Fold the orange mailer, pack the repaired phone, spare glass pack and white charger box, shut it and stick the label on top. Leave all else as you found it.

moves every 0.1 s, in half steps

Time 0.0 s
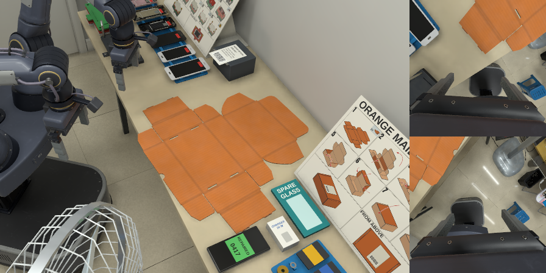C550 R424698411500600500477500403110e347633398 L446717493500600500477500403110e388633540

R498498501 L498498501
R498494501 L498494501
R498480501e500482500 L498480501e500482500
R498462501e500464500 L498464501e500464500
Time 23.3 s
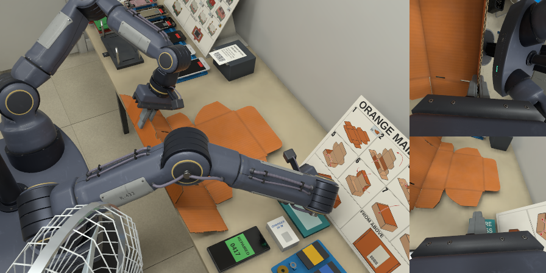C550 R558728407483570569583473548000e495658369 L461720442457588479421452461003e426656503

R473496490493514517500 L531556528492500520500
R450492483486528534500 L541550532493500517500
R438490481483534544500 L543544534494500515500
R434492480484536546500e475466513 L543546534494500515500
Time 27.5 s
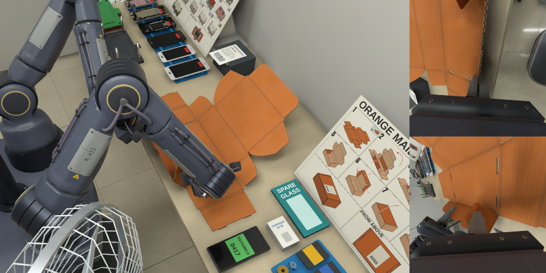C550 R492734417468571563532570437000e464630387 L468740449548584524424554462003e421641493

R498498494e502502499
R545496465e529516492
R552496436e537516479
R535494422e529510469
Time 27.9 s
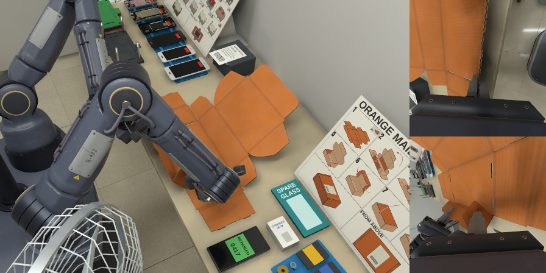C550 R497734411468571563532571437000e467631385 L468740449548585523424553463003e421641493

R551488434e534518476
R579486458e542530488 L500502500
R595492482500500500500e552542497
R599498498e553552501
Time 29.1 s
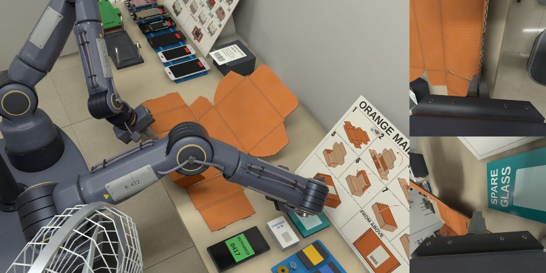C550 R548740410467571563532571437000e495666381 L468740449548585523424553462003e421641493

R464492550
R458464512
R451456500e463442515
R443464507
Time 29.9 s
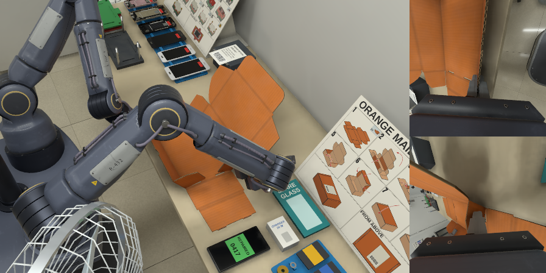C550 R529733422469571563532571437000e481647389 L468740449548585524424553462003e421641493

R457508547e476490529
R470510555e482502534
R487518560
R500520549
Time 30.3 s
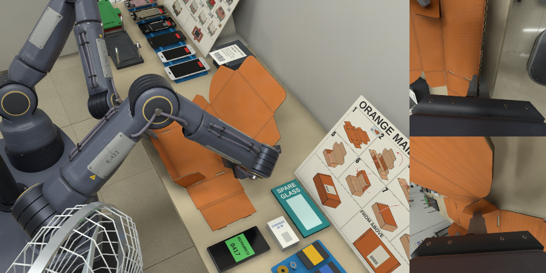C550 R521736433468571563532571437000e477647395 L468740449548585524424553462003e421641493

R508502493
R516478437
R539474417e525502462
R557478421e534518465
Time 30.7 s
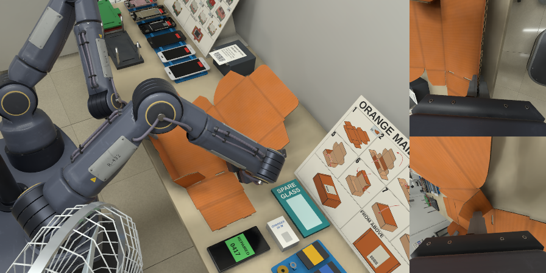C550 R525734426469571563532571437000e480647391 L468740449548585524424553462003e421641493

R545470423497500499500e524508464 L500498500497500499500
R521458419495500498540e503484465 L500496500493500498500
R506454418492500496540e493474468 L498492501490500497500
R498460414492500496540e491474469 L499492503492500496500
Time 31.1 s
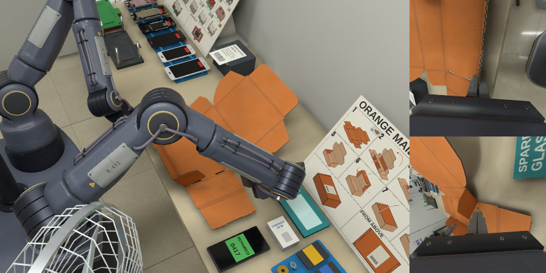C550 R532727409470573561533568434007e482645384 L468739449549585520425553460003e418640495

R490474410490500495540e488476472 L499492503492500496500
R481488409487500494528e488476477 L498492501492498494500
R476494407487500494500e488476477 L498490501492498494500
R476496413488500496500e490480478 L498492501492500496500
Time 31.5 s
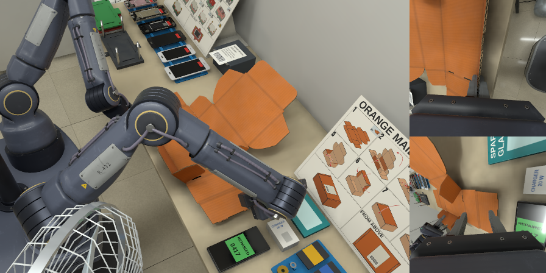C550 R529723389473579555535561429049e479639378 L468738450551584516427553457003e414639497

R484498446492500496500 L498496501495500498500
R492500482
R497500499 L499498498497500499500
hold
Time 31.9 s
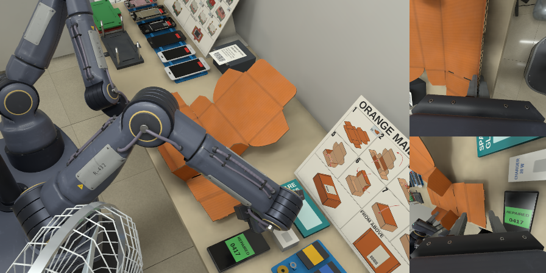C550 R527723382474581552536558427049e478638376 L468737450552584515427553456003e413639497

hold
R495516510501498502500 L498500501
R491534518503498501500
R489542523
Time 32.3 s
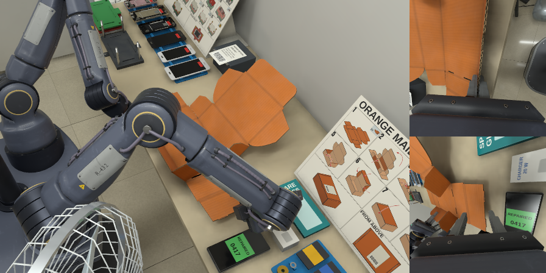C550 R527727383473581553537559428049e479639377 L468737450552584514427553456003e413639498

R487540524
R486536526500500500500
R484532527e503514522
R486506522497500499500
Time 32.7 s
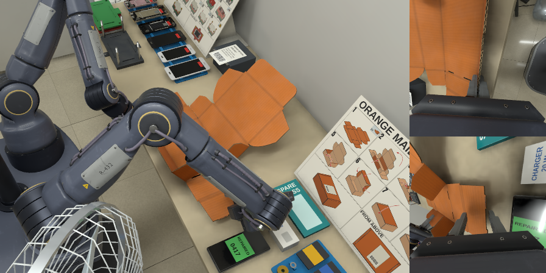C550 R524735389473580553536559428049e480642380 L468737450552584514427553456003e413639498

R491476516
R492462513497500497500
R492462513495500498500
R492462513
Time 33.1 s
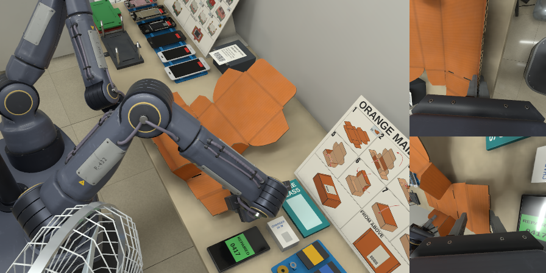C550 R523729392475583550537556426050e475637382 L468737450552584515427553456003e413639497

R492462513497500499472
R492462513495500498500
R490464514494500496500e471482514
R489466517495500498500
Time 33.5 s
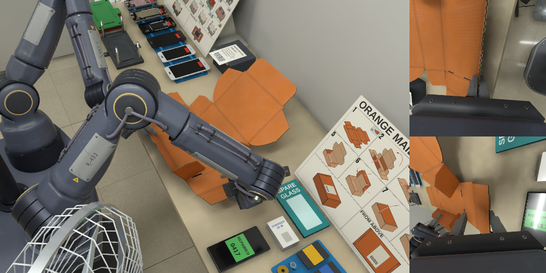C550 R521721395476585548538553424050e469632383 L468737450552584514427553456003e413639498

R489468517495500498500
R494480508
R498492501
R501498496
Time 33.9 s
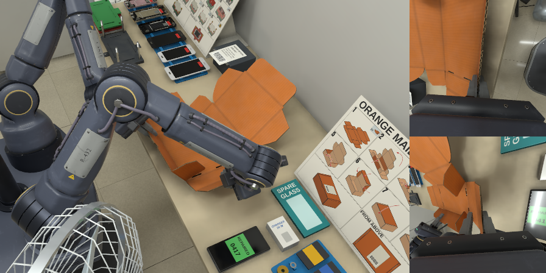C550 R520717397477586546539551423022e466630384 L468737450552584514427553456003e413639498

R499498498500500500478
hold
hold
hold
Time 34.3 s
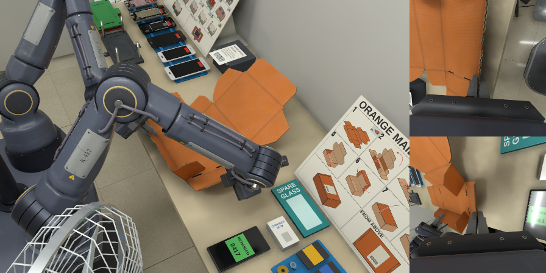C550 R520717397477586546539551423002e466630384 L468737450552584514427553456003e413639498

R498498501497500499500
R498498505490500495500 L497504497503500503500
R493498511484500491500 L498508494508500506500
R490500514482500491500 L499510496511500507500
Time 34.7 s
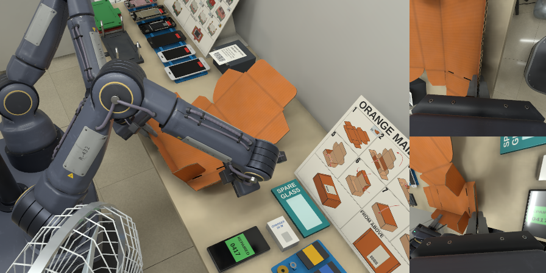C550 R520717398479588542540547421002e463629386 L468737449551584516427553457003e415639496

R491502516482500491500 L499510498510500505500
R489504518482500491500 L497510499510500505500
R487502524482500491500 L497510499510500505500
R479492537472500486500e440502559 L497508499
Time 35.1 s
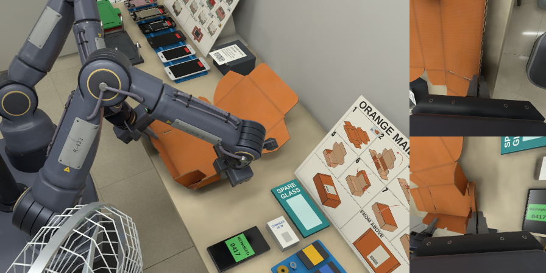C550 R518718402486595528543532415002e456628393 L468740449549584523425554461003e420641493

R470480553459500480500e412508581 L498504501503500503500
R465478565454500476500e398522592
R464486567454500476500e401540593
R464498567454498478500e410556590
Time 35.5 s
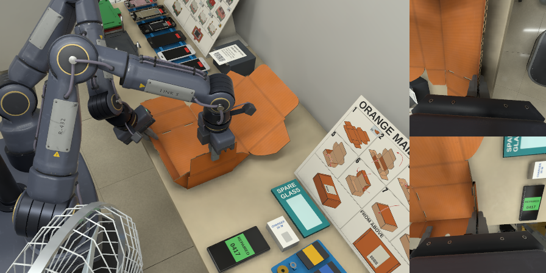C550 R511715415502600496545495411002e435633411 L468740449548584524425554461003e421641492

R464506567457498479500e421568584
R466518567457500479500
R470524555464500481500
R491508511497500499500
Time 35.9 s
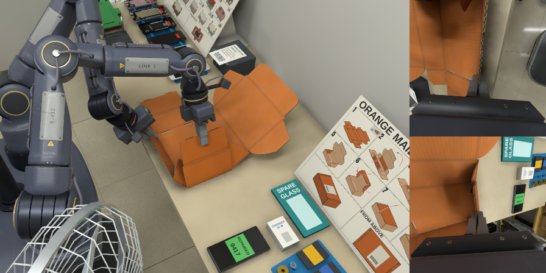C550 R505718428519591464541459419002e419649428 L468740449547584525425554461003e422641492

R514488466531500517500
R527480438549502525500
R532484432551502525500e584422412
R532492434549500525500e590442412
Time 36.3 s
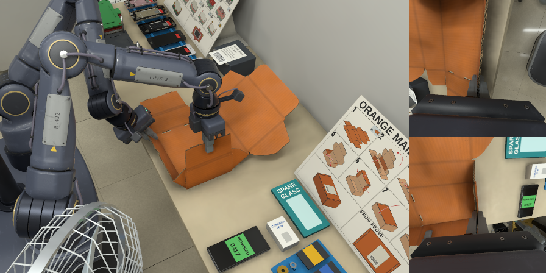C550 R508716420507599487545485412002e432634414 L468740449548584524425554461003e421641492

R532502434546500524500
R530512433546502524500
R527516438546502522500
R518508460529502516500
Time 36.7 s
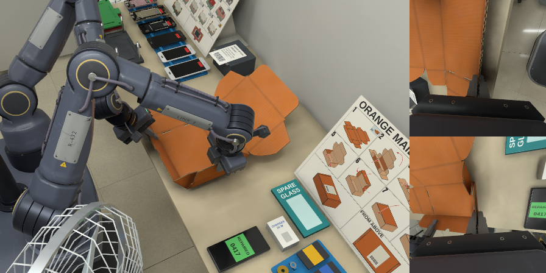C550 R516718405487596526544529415002e453628394 L468740449548584523425554461003e421641493

R507500485510502505500
hold
hold
R499498498499500498528
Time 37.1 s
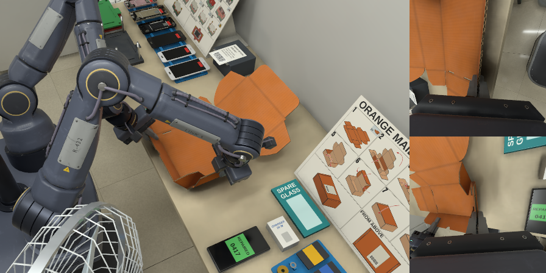C550 R517718403485594531542535416002e456628391 L468740449548584523425554461003e421641493

hold
hold
hold
hold
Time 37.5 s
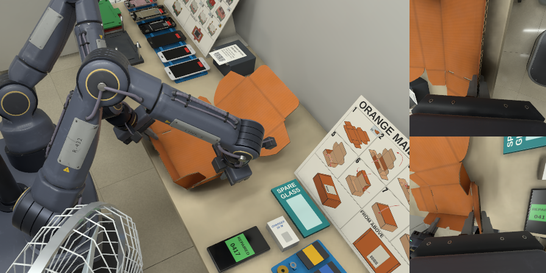C550 R517718403485594531543534416023e456628391 L468740449548585524425553462003e421641492

hold
R499496498501500502500
R509476482506498504500
R512456466510496503500e516494471
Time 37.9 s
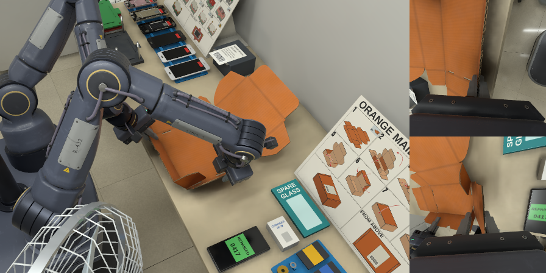C550 R518716401483593532543536417030e457628390 L468740449548585524425553462003e421641492

R494458464505480490500
R469472477493464475500
R449482488488454464500
R443488494486452460500
